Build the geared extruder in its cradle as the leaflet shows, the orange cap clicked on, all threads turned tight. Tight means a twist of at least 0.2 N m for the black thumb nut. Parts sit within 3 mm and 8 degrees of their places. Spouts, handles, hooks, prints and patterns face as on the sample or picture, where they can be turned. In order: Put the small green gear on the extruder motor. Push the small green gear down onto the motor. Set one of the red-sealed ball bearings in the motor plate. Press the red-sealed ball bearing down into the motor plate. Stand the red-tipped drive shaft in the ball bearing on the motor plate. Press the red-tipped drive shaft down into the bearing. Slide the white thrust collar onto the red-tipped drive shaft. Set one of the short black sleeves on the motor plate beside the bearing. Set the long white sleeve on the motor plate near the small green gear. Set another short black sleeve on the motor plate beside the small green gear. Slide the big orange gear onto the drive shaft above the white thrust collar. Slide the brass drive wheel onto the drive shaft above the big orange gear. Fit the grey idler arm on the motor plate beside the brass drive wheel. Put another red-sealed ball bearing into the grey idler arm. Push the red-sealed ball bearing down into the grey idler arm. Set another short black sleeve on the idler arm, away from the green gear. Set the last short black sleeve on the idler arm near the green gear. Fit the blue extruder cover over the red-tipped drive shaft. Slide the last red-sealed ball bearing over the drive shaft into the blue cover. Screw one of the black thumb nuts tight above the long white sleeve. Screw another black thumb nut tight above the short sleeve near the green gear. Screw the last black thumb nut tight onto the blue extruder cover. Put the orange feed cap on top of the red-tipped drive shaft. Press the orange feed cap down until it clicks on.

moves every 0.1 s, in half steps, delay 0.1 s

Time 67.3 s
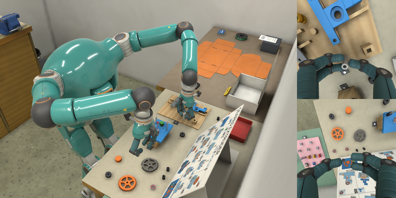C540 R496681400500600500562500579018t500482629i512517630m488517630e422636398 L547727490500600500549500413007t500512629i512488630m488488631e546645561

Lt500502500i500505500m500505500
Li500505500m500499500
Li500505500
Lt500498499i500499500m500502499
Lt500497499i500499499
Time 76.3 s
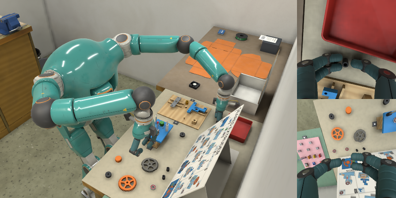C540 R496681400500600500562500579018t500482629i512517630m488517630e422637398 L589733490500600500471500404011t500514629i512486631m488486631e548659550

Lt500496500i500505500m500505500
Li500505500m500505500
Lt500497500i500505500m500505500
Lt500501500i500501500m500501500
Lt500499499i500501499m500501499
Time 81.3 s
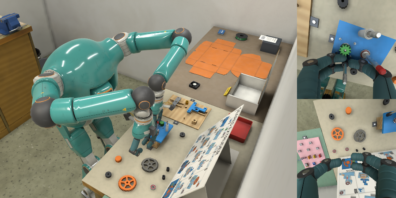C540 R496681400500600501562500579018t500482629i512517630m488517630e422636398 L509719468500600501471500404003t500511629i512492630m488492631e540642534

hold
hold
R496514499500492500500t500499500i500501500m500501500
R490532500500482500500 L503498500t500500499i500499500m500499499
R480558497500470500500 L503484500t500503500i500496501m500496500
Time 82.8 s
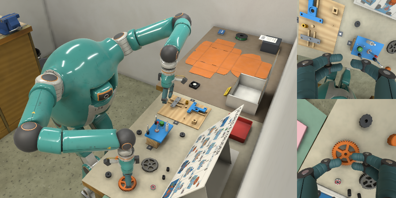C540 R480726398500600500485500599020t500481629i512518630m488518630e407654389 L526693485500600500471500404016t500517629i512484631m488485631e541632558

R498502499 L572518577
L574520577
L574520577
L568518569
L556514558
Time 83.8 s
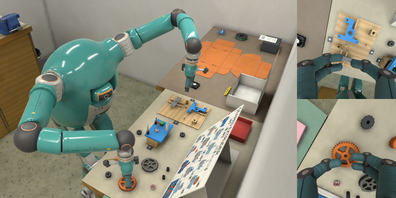C540 R480726398500600500485500599020t500481629i512518630m488518630e406655389 L551699512499600500471500404016t500517629i512484631m488485631e540639586

L501500498498500499500
hold
hold
R498506499
R500512497
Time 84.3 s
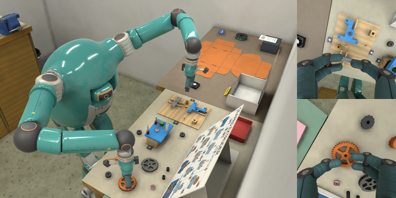C540 R480726398500600500485500599020t500481629i512518630m488518630e406655389 L551699512500600499471500404016t500517629i512484631m488485631e540639586

R498516496
R498518496
R500516497
R500512500
R500506500
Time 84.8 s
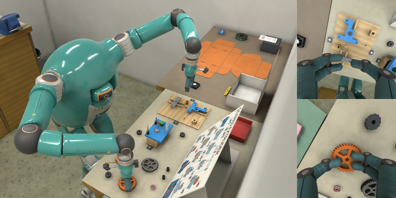C540 R479730397500600500485500599020t500481629i512518630m488518630e406657389 L551699512500600500471500404016t500517629i512484631m488485631e540639586

hold
hold
Rt500505500i500495500m500495500
hold
Ri500495500m500495500
Rt500500499i500499499m500499499
Rt500503498i500497498m500497498
Rt500505496i500496497m500496497 L500500500
Rt500506497
Ri500495498m500495498
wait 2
R500494500
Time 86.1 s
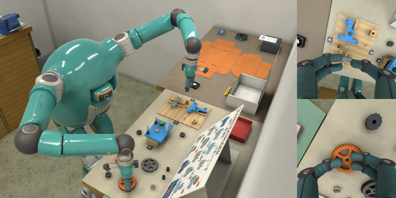C540 R479731397500600500485500599015t500483629i512515631m488515631e406657389 L551699512500600500471500404016t500517629i512484631m488485631e540639586

R502484501
R506470509500496500500
R511460521500492500500
R521454539500486500500
R529452555500480500500
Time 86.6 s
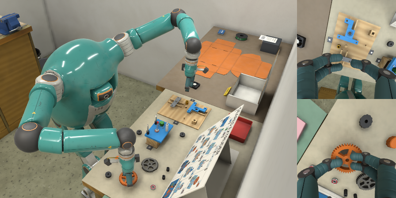C540 R482722401500600500479500598015t500483629i512515631m488515631e408654390 L551699512500600500471500404016t500517629i512484631m488485631e540639586

R536454568500474500500e547478514
R540456576502472501500e555478517
R542456580502470501500e558482519
R544458581500470500500e565484524
R544456581500470500500e562480527
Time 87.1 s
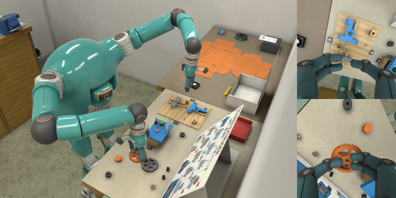C540 R493710422500600500455500589015t500483629i512515631m488515631e423649394 L551700512500600500471500404016t500517629i512484631m488485631e540639586

R542458580500470500500e560480531
R542458580501470498500
R542456580501470498500
R542462580502470501500
R543462576500472500500
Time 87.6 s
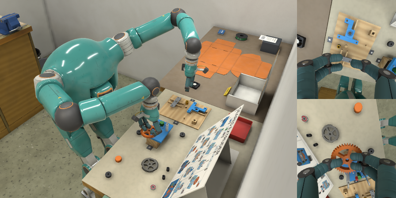C540 R504699444500600500431500573015t500483629i512515631m488515631e440644405 L551700512500600500471500404016t500517629i512484631m488485631e540638586

R536480568500476500500e552486544
R529496555501480498500
R517510533501488498500
R507516513
hold
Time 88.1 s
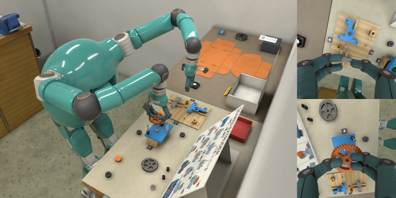C540 R511698456500600500421500562015t500483629i512515631m488515631e450643412 L551699512500600499471500404016t500517629i512484631m488485631e540639586

R500506500500500500500
hold
hold
R503504500
R504510501498500499500
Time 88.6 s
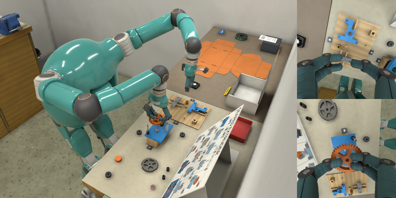C540 R511699456500600500421500562015t500483629i512515631m488515631e450644412 L551699512500600500471500404016t500517629i512484631m488485631e540639586

R504514501
R504512501
hold
hold
hold
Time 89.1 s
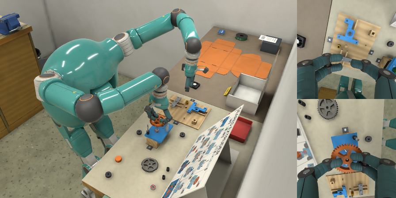C540 R512701456501600500421501562015t500483629i512515631m488515631e451645413 L551699512500600500471500404016t500517629i512484631m488485631e540639586

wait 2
R500502500
R500504500
R498508499
R500508500
R500506500
hold
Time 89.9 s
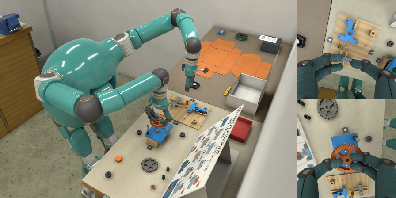C540 R512702456501600500421501562015t500483629i512515631m488515631e451646412 L551699512500600500471500404016t500517629i512484631m488485631e540639586

hold
R498512499t500510495i500492496m500492496
R497520500t500515491i500488493m500488493
R497524500i500487493m500487493
R497526500t500515490
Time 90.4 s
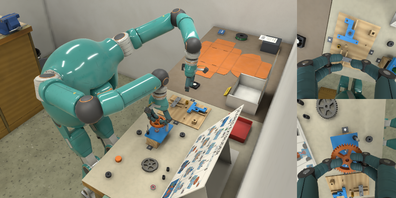C540 R511704456501600500421501562015t500483629i512515630m488515630e451647412 L551699512500600500471500404016t500517629i512484631m488485631e540639586

R498528499
R498528499
R498526499
R497526500
R497528500
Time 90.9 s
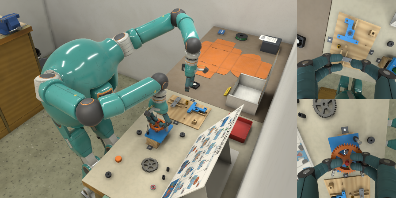C540 R511708456501600500421501562015t500483629i512515630m488515630e451649411 L551699512500600500471500404016t500517629i512484631m488485631e540639586

R497528500e502504501
R498528499e503504502
R500526500e503512500
R497530500
R497526500500498500500
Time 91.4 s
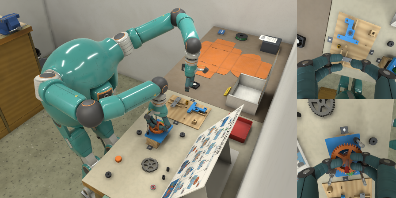C540 R511713456501600500421501562015t500483629i512515630m488515630e451651411 L551700512500600500471500404016t500517629i512484631m488485631e540639586

R497526500
R497526500
R499522502
hold
hold
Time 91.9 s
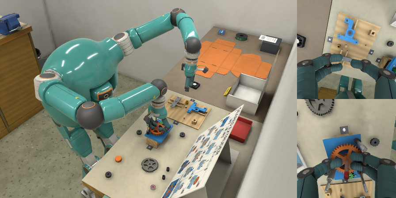C540 R511715456502600499421502561015t500483629i512515630m488515630e451652411 L550699512500600499471500404016t500517629i512484631m488485631e540639586

R498510499t500512493i500490495m500490495 L505516504500498500500t500501500i500499500m500498500
R498504499t500504498i500496499m500496499 L506534509
R500502500t500499500i500501500m500501500 L509560517500496500500
R500500500t500498500i500502500m500502500 L512580524500494500500t500501500
R500488500 L512582527500494500500
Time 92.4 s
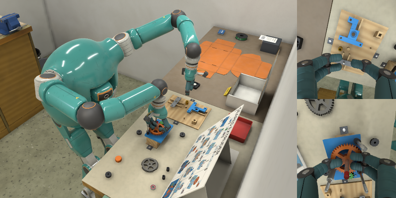C540 R511715456501600500421501561016t500483629i512515630m488515630e451652411 L552711516500600500474500403018t500518629i512483631m488483631e540643589

R500468500 L510570523500494500500
R500438500 L508550516
R498418496e492454507 L504530508500498500500
R496416479499504502500e484454501 L502514504
R490430460500508500500e474462491
